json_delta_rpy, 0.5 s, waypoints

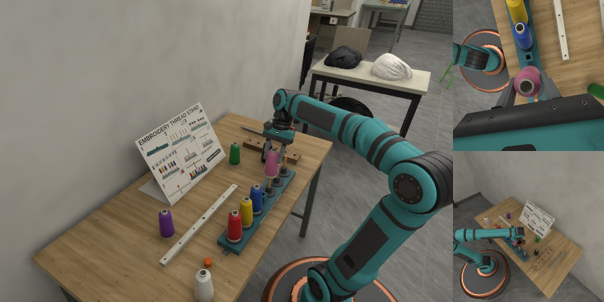R 385 -188 205, 3 34 -94, 100 -10 0, 48. Base. Camera 127 733 883, 37 -74 -57, -89 -45 1

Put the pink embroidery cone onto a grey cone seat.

{"arm": {"position": {"x": 0.1, "y": -1.1, "z": -80.6}, "grip": 0.34}, "base": {"forward": 0.2, "left": -0.1, "turn_left": 0.0}}
